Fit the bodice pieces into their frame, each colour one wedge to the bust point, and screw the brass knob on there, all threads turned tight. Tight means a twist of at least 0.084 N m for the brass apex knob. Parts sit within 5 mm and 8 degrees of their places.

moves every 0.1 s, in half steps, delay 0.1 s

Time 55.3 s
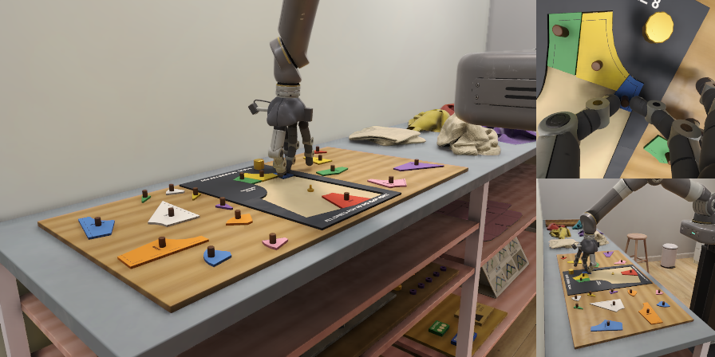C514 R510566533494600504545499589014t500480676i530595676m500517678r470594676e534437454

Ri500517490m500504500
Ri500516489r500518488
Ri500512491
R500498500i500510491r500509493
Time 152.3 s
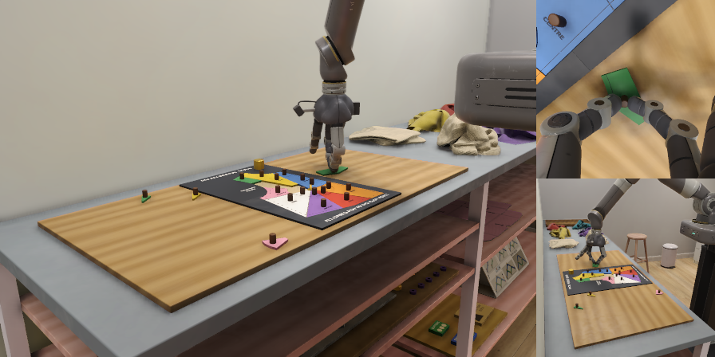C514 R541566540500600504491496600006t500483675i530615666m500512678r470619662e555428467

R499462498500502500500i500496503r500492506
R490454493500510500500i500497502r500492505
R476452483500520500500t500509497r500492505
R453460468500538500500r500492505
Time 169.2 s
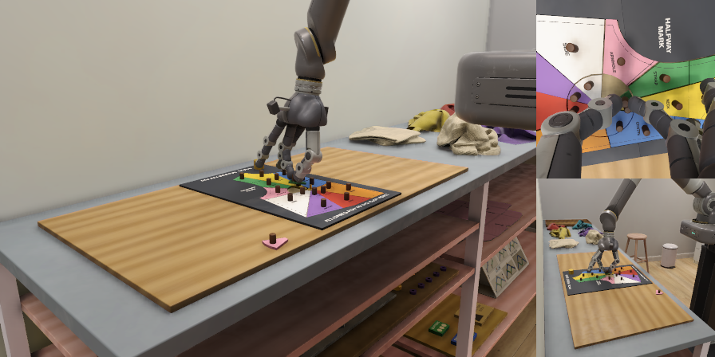C514 R515563504483598494443495582006t500484675i530599675m500513678r470595676e558415460

hold
hold
hold
R501500498
R501504498500498500500
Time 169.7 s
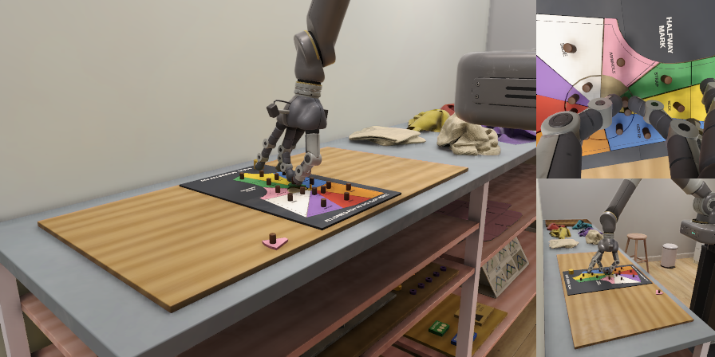C514 R515564504483598495443495582006t500484675i530599675m500513678r470595676e558415460

R501508498
R500508500
R499506502500498500500
R499504504500496500500t500507497m500490496
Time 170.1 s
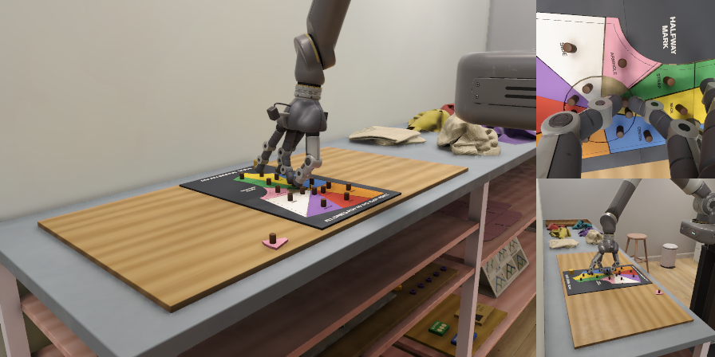C514 R514566504483598494442495581006t500484675i530599675m500513678r470595676e558417461

Rt500502499m500497499
R499502502t500499500m500501500
R500500500t500498500m500502500
Rt500497500m500503500
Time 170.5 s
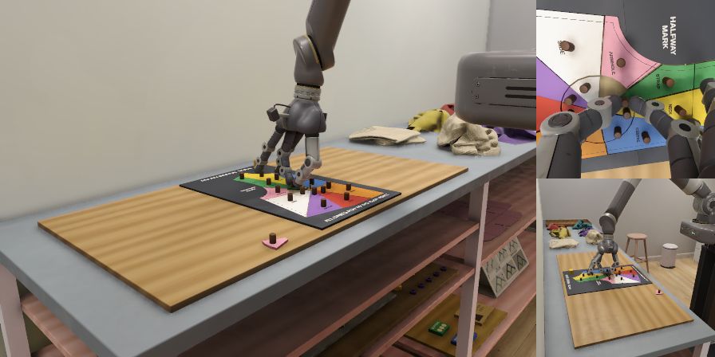C514 R514566504483598494441495581009t500482676i530599675m500515678r470595676e557417461

R502496501t500495500m500504500
R502494501t500494500i500512493m500506500r500514492
Rt500496500i500515491r500519489
Ri500515491r500523485
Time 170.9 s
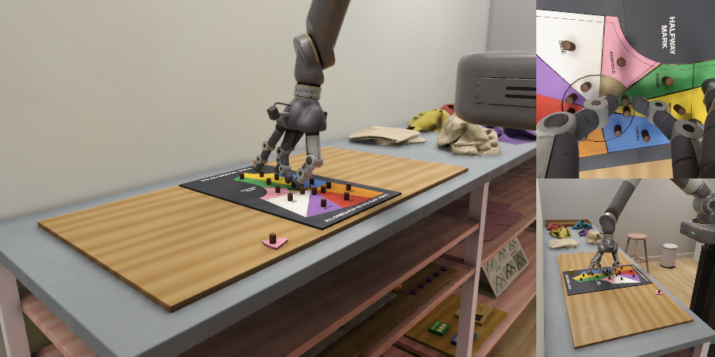C514 R514565504483598494441495581018t500478676i530605672m500519678r470601673e558417461

Ri500510492r500517488
Ri500506495r500511491
R500496500i500505495r500507495
R500482500i500507495r500504497
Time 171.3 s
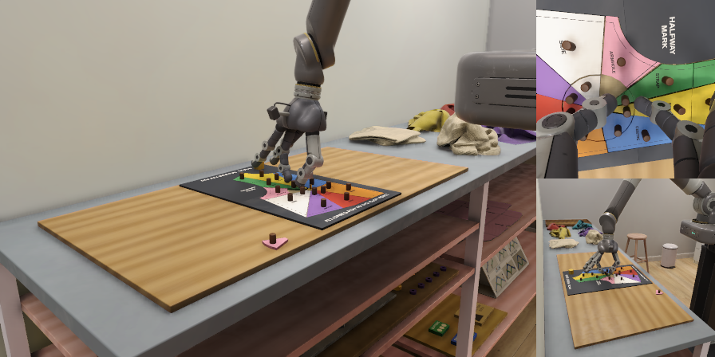C514 R514565504483598494441495581021t500477676i530614666m500521678r470621659e558416461

R501466498
R498458485501494498500i500505496
R493460467501486498500i500507494
R487466438503474497500
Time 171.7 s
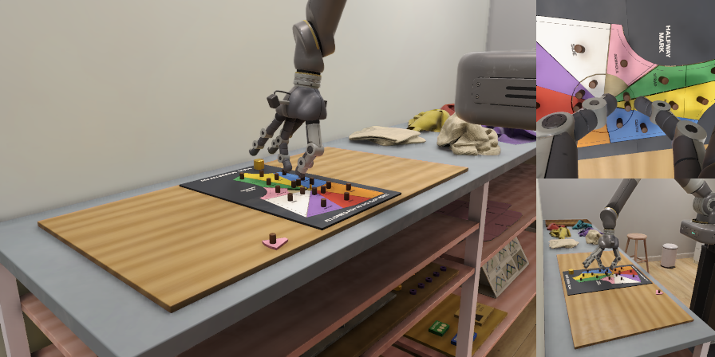C514 R514558502484598494439495579021t500477676i530620661m500521678r470625657e559412457

R483472414504462495500
R482480397504454495500
R482484391504452495500
R480490388506452495500
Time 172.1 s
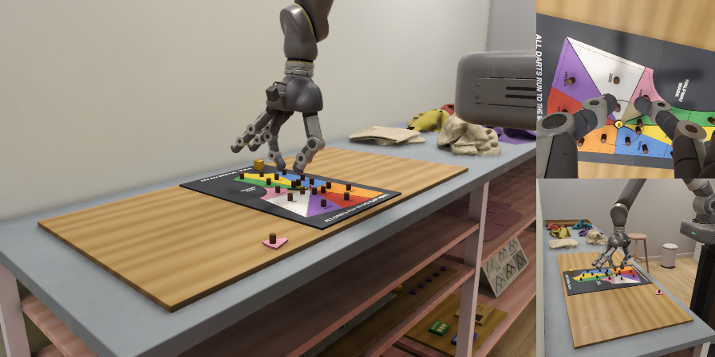C514 R511552482489599493418495557021t500477676i530625657m500521678r470625657e558404447

R480494388506452495500
R481500386505452497500
R480504388505452497500
R482508389507452498500
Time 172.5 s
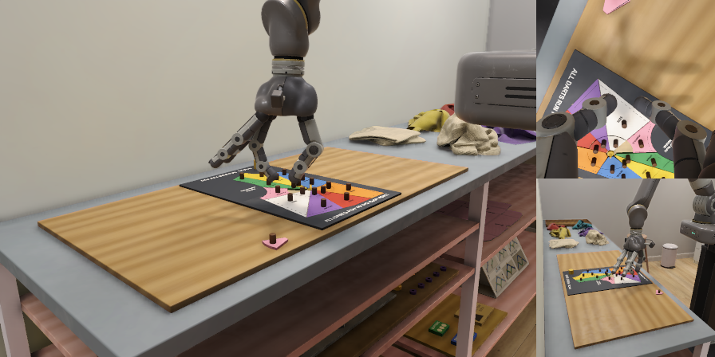C514 R506551457493600494403495522021t500477676i530625657m500521678r470625657e555398435

R480512388507452498500
R483518393504454499500
R485522402504460499500
R489526430504470501500
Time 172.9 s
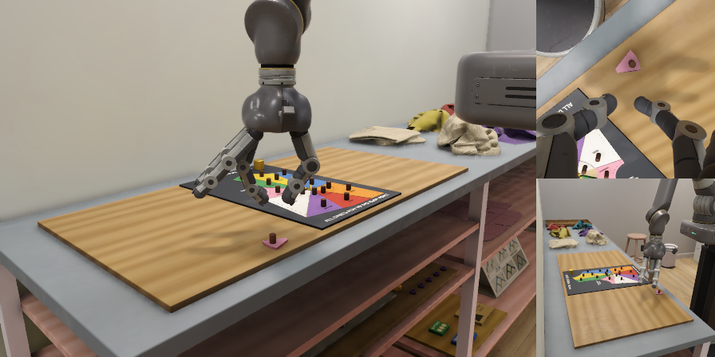C514 R502555433496600498401496486021t500477676i530625657m500521678r470625657e548397423

R494528457502482501500
R497518482500492500500
hold
hold
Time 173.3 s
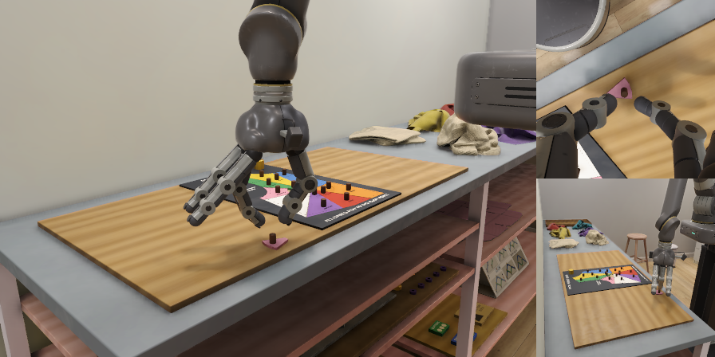C514 R501559425496600499404496473021t500477676i530625657m500521678r470625657e542400417

hold
R500512500
R500524500
R500528500
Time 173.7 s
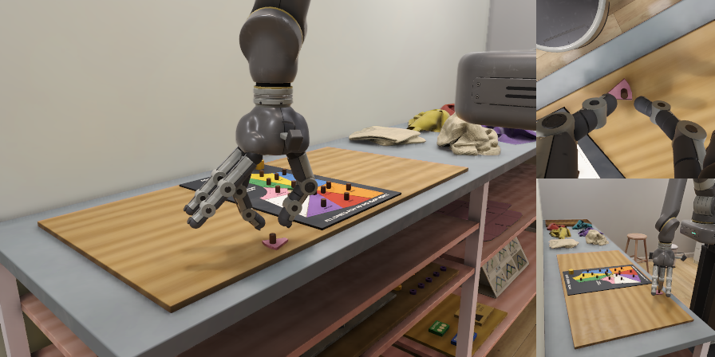C514 R501562425496600499404496474021t500477676i530625657m500521678r470625657e541401418

R502526501t500504500m500496500
R502518501m500495500
R500510500t500505500
Rt500505500m500495500
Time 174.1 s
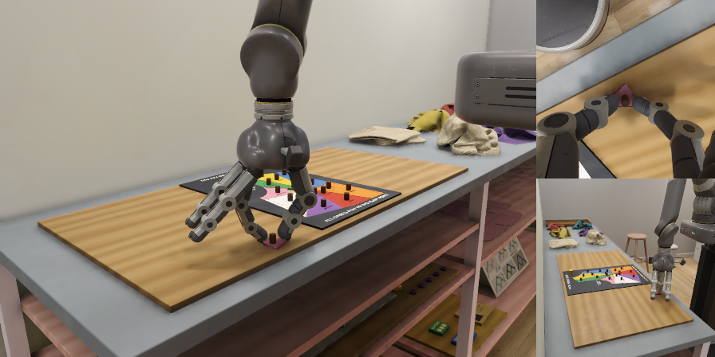C514 R501566425496600499404496474015t500479676i530625657m500518678r470625657e538404419

Rt500504500m500495500
Rt500504500m500495500
Rt500501500m500499500
Rt500503498i500499501m500494497r500499501
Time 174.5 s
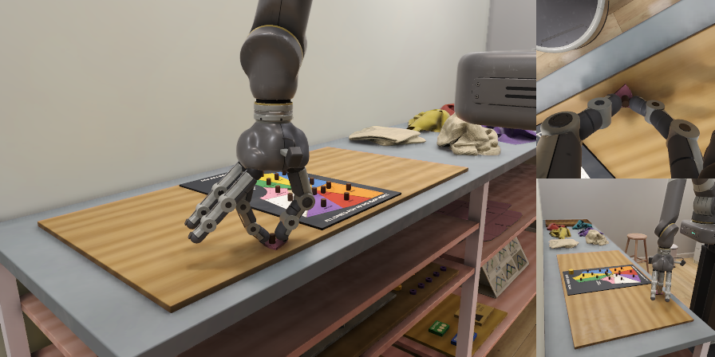C514 R501566425496600499404496474008t500483676i530625657m500514679r470625657e538404419

Rt500507497i500495504m500489495r500495505
Rt500509496i500491508m500485493r500493506
R500494500m500487494r500492507
R500486500t500509497i500492506m500487495r500492506
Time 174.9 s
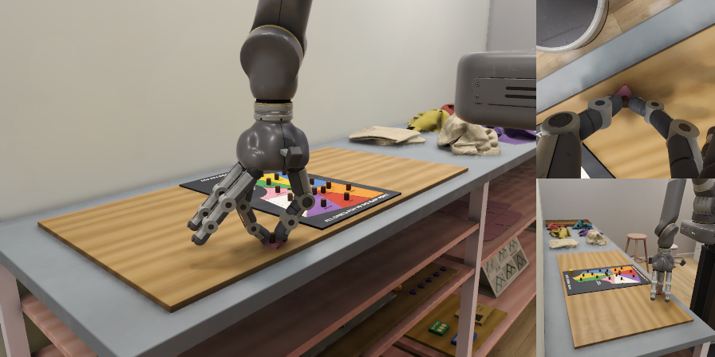C514 R501566425496600499404496474006t500484675i530619662m500513677r470620661e538404419

R500474500i500492506r500492506
R501464502i500492506r500492506
R504456516500504500500i500492505r500492505e533470493
R506452535500508500500e539470501
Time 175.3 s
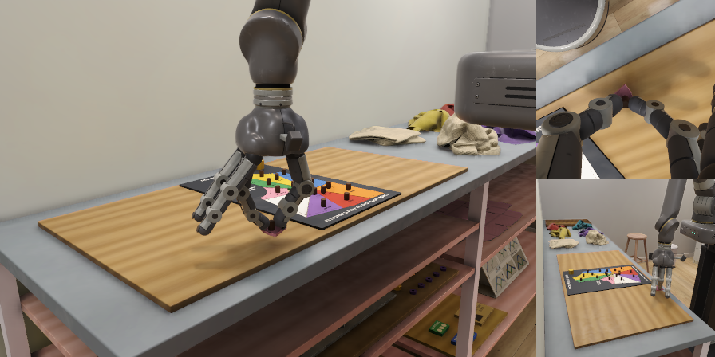C514 R501559425496600499404496474006t500484675i530610669m500513678r470611668e541401418

R512458568500512500500i500498501m500486494r500497502e539478522
R516468596500518500500i500496502r500495502
R519478614498522499500i500495503r500495503
R521484621500524500500r500497502
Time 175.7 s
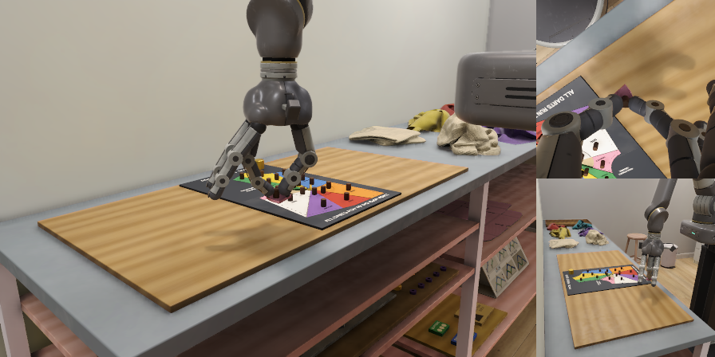C514 R504551442495600499401495485006t500484675i530605672m500513678r470604672e550395422

R521492623500524500500i500496502r500496502
R521498623501524498500r500498501
R521506623502524499500
R519512620502522501500i500498500r500499500
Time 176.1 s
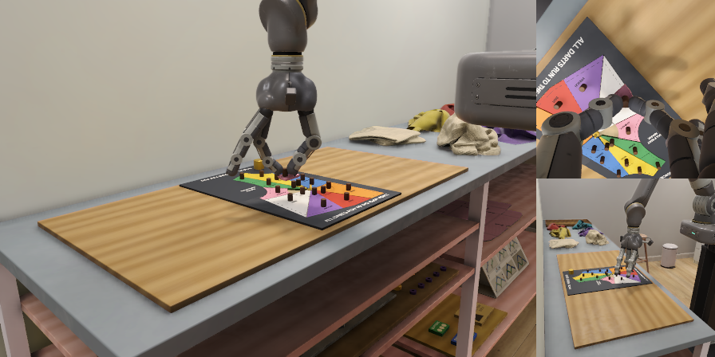C514 R508549470496600500400496504006t500484675i530599675m500513678r470600675e555398434

R519518616502522501500
R517524605500520500500i500497501r500498501
R512530574500514500500i500497501r500497501
R508534546502510501500
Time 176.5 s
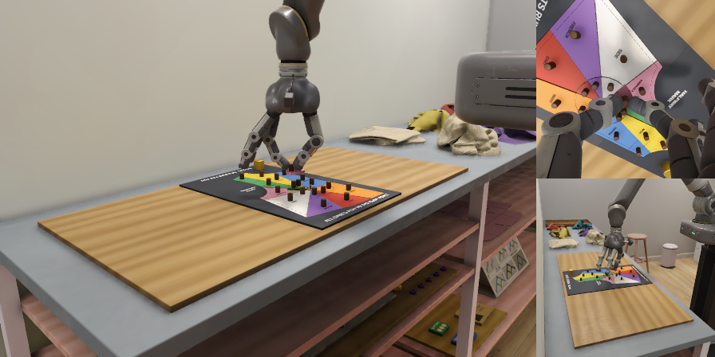C514 R513554494496600500402496520006t500484675i530597675m500513678r470598675e555406447

R505536520
R501532504r500498501
R501528498
R499520498
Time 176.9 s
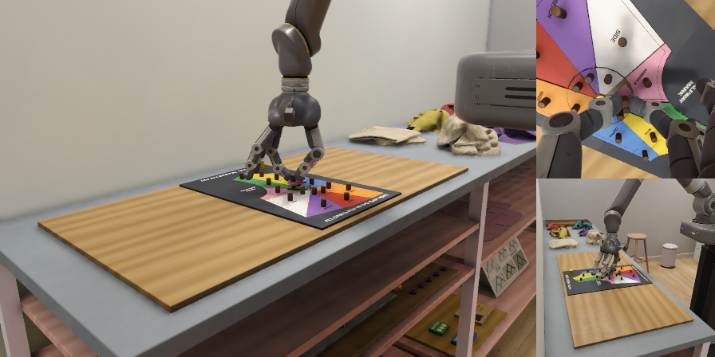C514 R513562498496600500403496523006t500484675i530595676m500513678r470595676e553412453

R498512499
hold
hold
hold
R502500499500504500500
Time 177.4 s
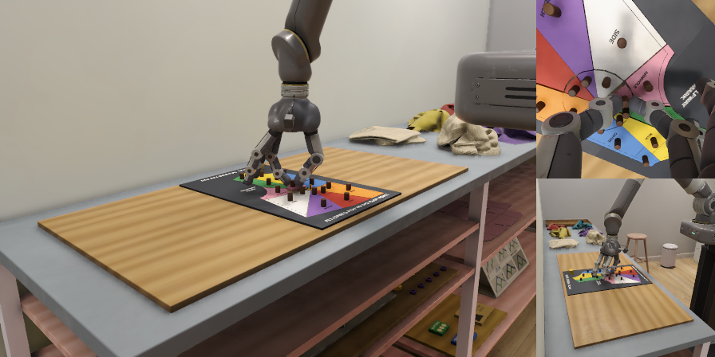C514 R513564498496600501403496523006t500484675i530595676m500513678r470594677e552414454

R502500499500506500500
R502502501500504500500
R500504500
R500506500
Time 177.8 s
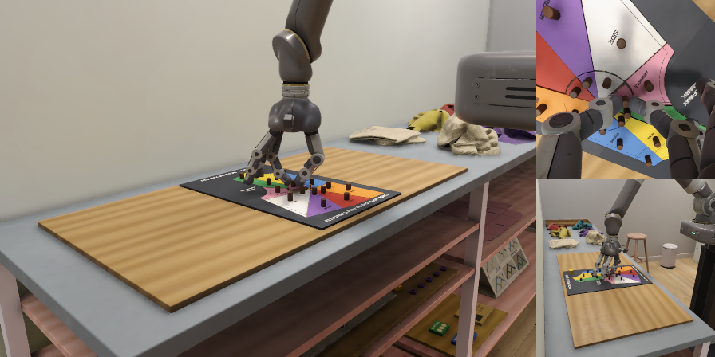C514 R513564498496600501403496525006t500484675i530595676m500513678r470594677e552414454

R500506500
R500506500
R500504500t500506498m500490496
R500502500t500502499m500496499
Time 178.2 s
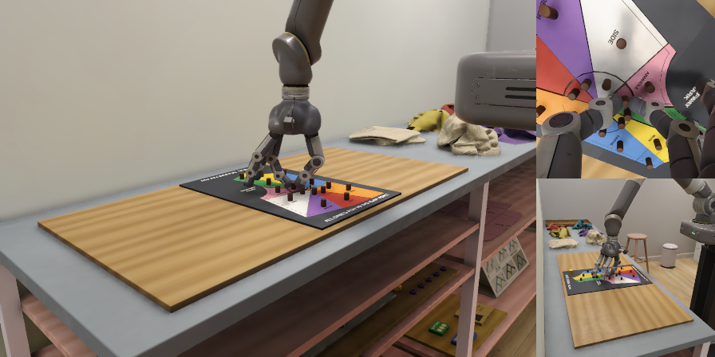C514 R513566498496600501403496525006t500484675i530595676m500513678r470594677e552415454

R500502500t500499500m500501500
Rt500498500m500502500
R500498500t500497500m500503500
R500496500t500496500m500504500
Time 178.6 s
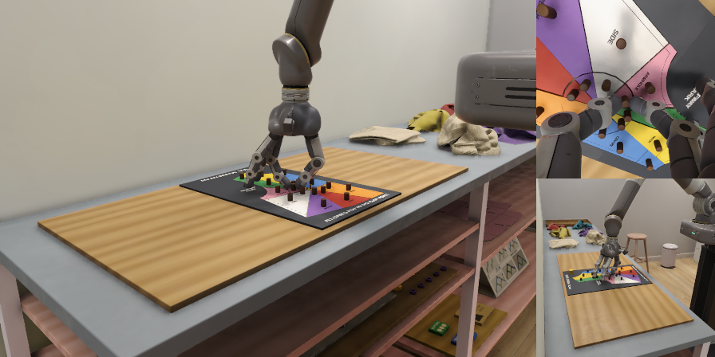C514 R513566498496600501403496525009t500483676i530595676m500515678r470594677e551415455

R500496500t500494500i500514493m500506500r500515492
R500496500i500517491r500522487
Rt500497500i500521488m500503500r500523486
Ri500518488r500516489
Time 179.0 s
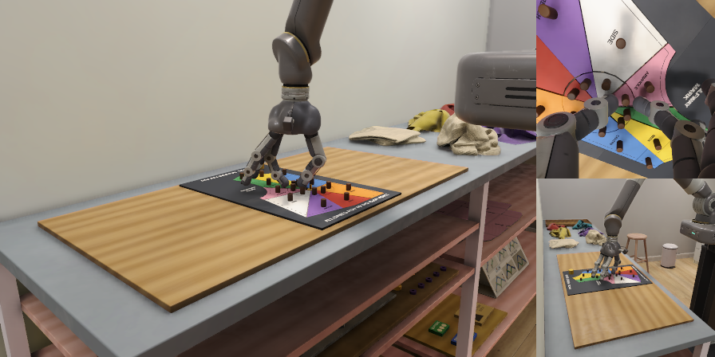C514 R513565498496600501403496525020t500477676i530608670m500521678r470610668e552414454

Ri500513490r500510492
R500498500i500508493r500506495
R500480500
R499460502t500496500m500504500r500504496
